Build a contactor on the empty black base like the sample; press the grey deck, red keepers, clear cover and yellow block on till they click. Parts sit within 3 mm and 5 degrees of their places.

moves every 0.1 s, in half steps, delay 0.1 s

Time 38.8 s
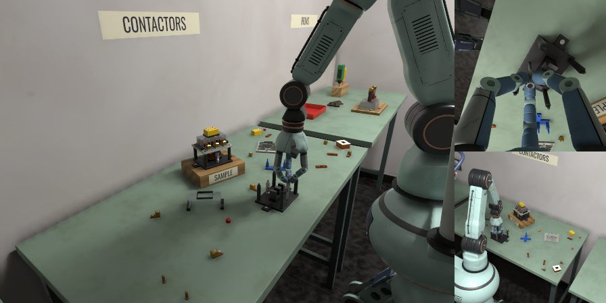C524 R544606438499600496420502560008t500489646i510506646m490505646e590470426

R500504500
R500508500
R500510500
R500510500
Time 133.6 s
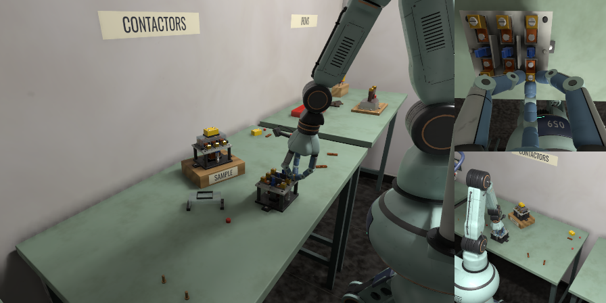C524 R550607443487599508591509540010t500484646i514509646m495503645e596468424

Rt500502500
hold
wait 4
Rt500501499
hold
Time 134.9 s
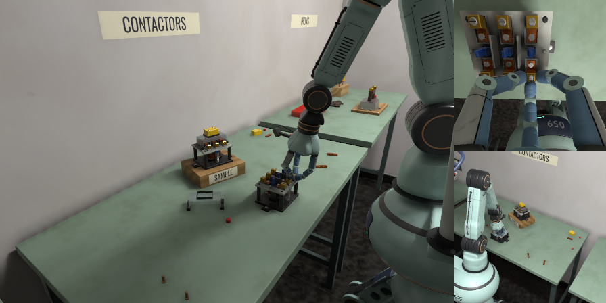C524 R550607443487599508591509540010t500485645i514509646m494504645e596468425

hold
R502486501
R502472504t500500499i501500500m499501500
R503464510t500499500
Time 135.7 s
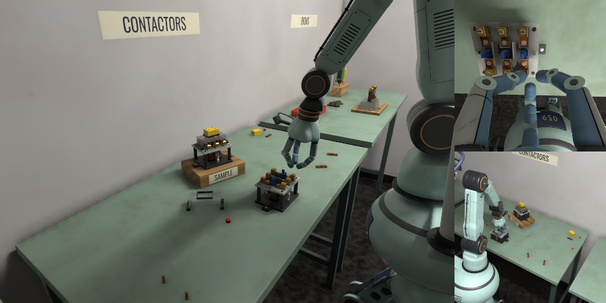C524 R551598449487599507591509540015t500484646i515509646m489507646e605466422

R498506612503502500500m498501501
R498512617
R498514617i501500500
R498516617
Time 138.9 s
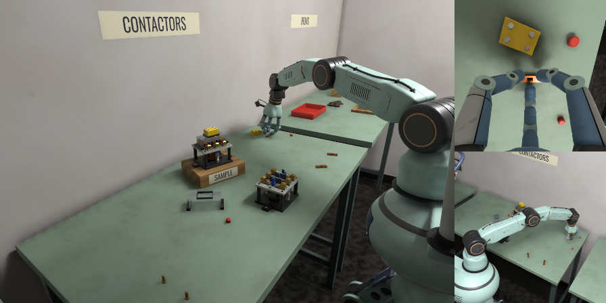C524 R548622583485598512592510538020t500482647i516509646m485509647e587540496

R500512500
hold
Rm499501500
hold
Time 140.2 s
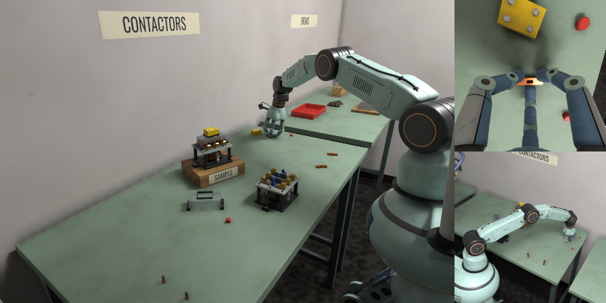C524 R552624579485598512592510538019t500482647i516509646m486508646e588532495

R498500503m495502502
Rm495502502
hold
hold
R502486501
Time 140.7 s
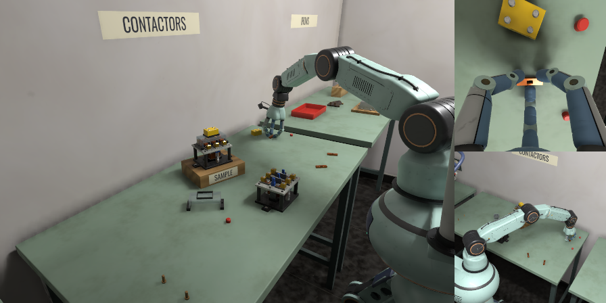C524 R552624579485598512592510538021t500482647i516509646m484509647e588532495

R502468501
R500452503m500500499
R500450503m503499499
R500468500m503499499
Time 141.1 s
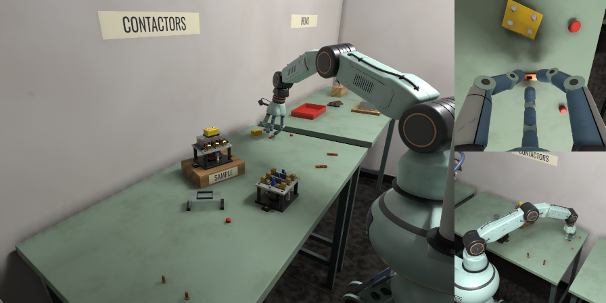C524 R552618579485598512592510538023t500482647i516509646m481510648e589529494

Rm502499499
hold
hold
Rt500497501i502501501m498501501
Rt500482505i516509505m484509505
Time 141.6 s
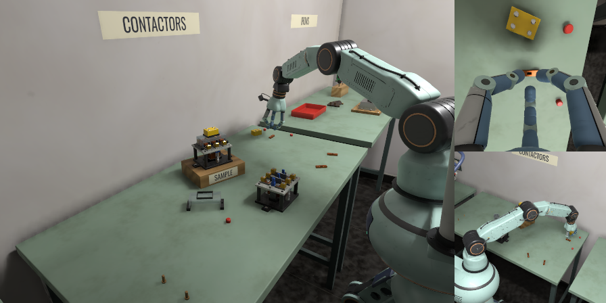C524 R552614579485598512592510538021t500482647i516509646m484509647e589527493

Rt500459505i535521505m464521505
Rt500447500i547527500m453527500
Rt500459495i540523495m461523495
Rt500475494
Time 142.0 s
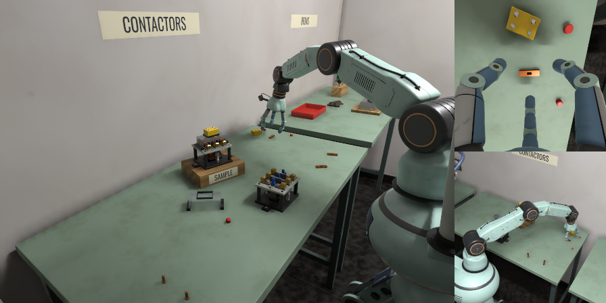C524 R552614579485598512592510538096t500442653i548528652m452528653e589527493

Rm490506496
hold
hold
hold
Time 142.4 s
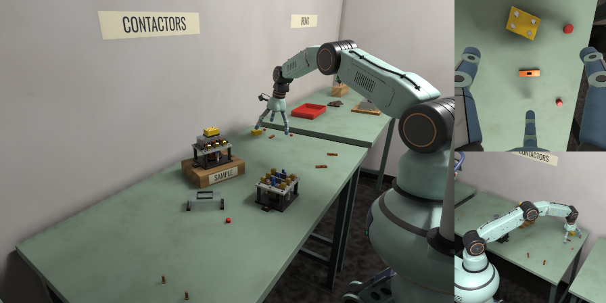C524 R552614579485598512592510538142t500418647i571541647m430541647e589527493

R506500492t500513500i490494500m510494500
R513500480498496499500
R518502466498494499500t500511499i491495499m509495499
R520502457498492499500t500506499i491495499m509495499
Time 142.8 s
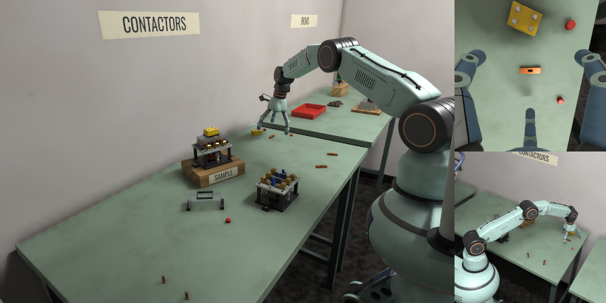C524 R553614577485598511591510539129t500428647i563536647m438536647e589524492

R525500444498488496500t500505500i490494500m510494500
R531500430498486496500t500505500i489494500m510494500
R539502416496480495500t500506500i489494500m511494500
R547502402495476494500t500507500i490494500m510494500
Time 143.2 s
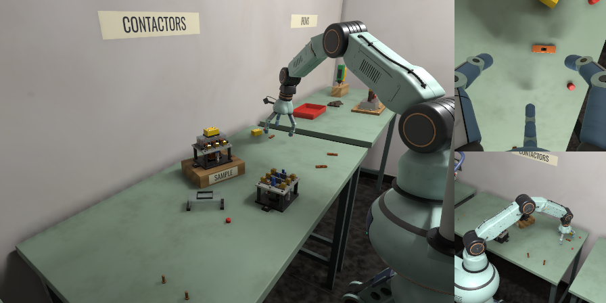C524 R558614565486599509588508547106t500436647i551530647m449530647e591511486

R548502398495474494500t500508500i490494499m510494499
R547502395496472492500t500509500i490494495m510494495
R546502397496470492500t500509500i489494491m510494491
R546502397494470491500t500509500i488493488m512493488
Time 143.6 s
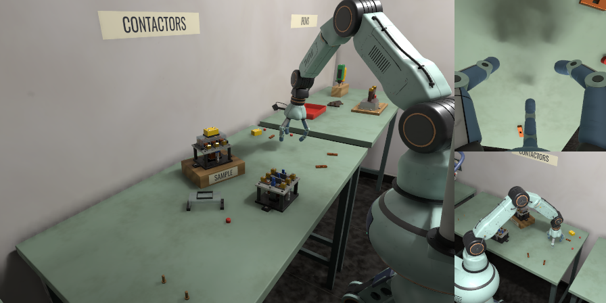C524 R569615543489599505578505563080t500445647i538522645m462522645e594496476

R549502396496470489500t500511496i490494491m511494491
R549504396497470490500t500512492i491495495m510494495
R546504397496472492500t500512489i491495498m509495498
R545504398498476493500t500513490i495497499m505497499
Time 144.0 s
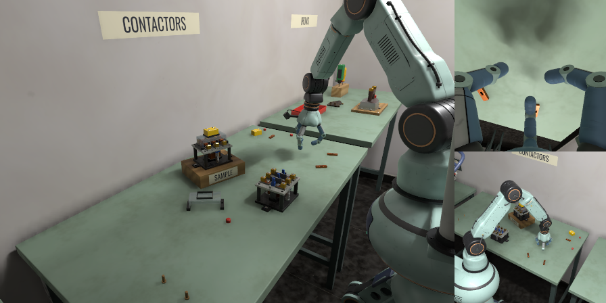C524 R579615520495600502562502579049t500460643i525514633m475514633e597485466

R541506410498480493500t500510494i495497500m505497500
R536510424498484493500t500507497
R526520447498490496500t500505499m502499500
R517528465498492499500t500504500
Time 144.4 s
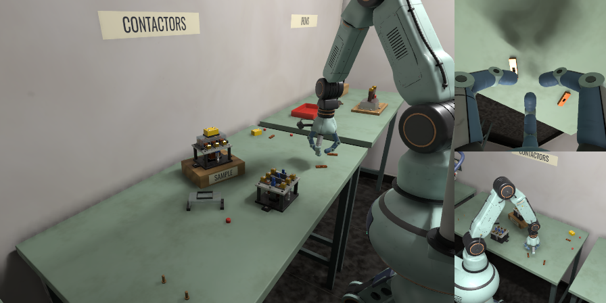C524 R589616500499600500549500587030t500473633i518511633m482510633e599479457

R509530482498496499500t500505500
R502526494t500503499i497499498m503498498
R500516497t500503500i500500499m500499500
R500506500t500501499i497498498m503498498
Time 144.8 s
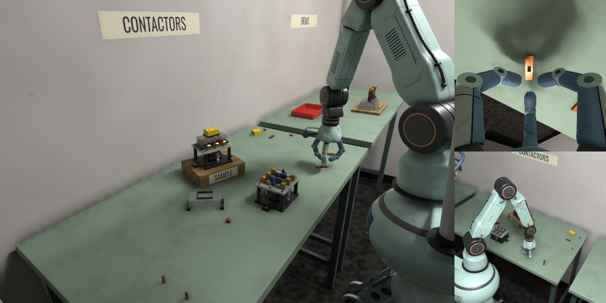C524 R591622495500600500546500589025t500479632i517510632m483510632e598481460

Rt500501501i501500501m499501501
hold
hold
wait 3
R500510500500502500500
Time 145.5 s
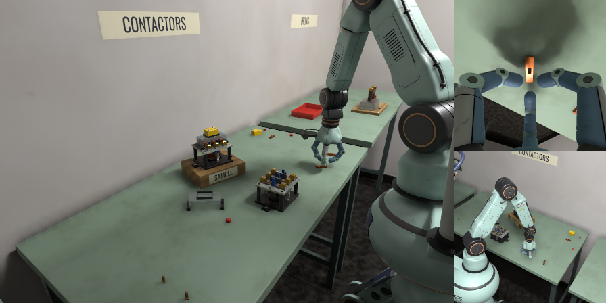C524 R591623495500600500546500589023t500480633i517510632m483510633e598481460

R500518497500504500500
R500520497
R500518500
R500516500
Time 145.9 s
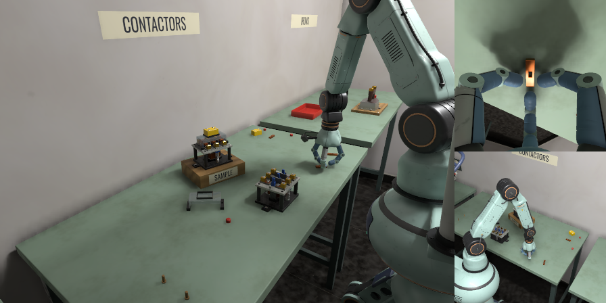C524 R591626495500600500547500588024t500480633i517510632m483510633e597483463

R500512500
R500506500
Rt500505500i496498500m504498500
hold
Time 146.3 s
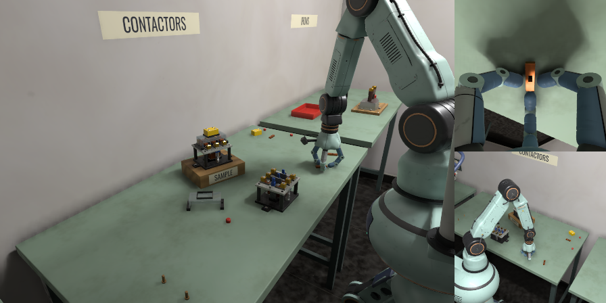C524 R591628495500600500547500588023t500480632i517510632m483510632e596484464

Ri496498500m504498500
Rt500503501i496498501m504498501
Rt500498501i501500501m504498501
Rt500500499i499499499m501499499
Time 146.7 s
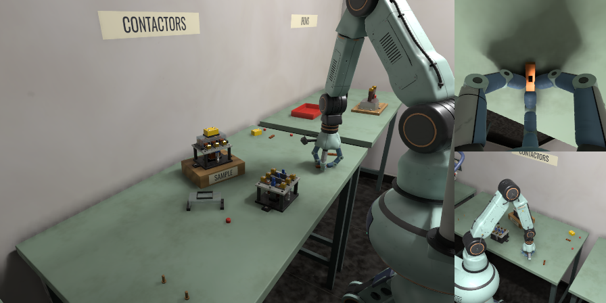C524 R591628495500600500547500588014t500485633i513508633m488507633e596484464

Rt500502498i496498497m502498497
hold
Rt500503499i496497498m502499499
hold
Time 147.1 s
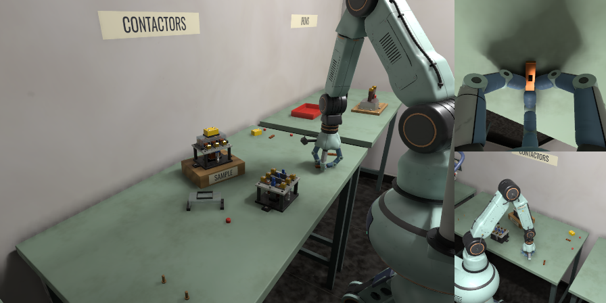C524 R591628495500600500547500588013t500485632i512508632m489506631e596485464

hold
R500488500
R498472499500498500500
R490462493500490500500i497496498
R479460481500478500500t500502499i498497498m500501500
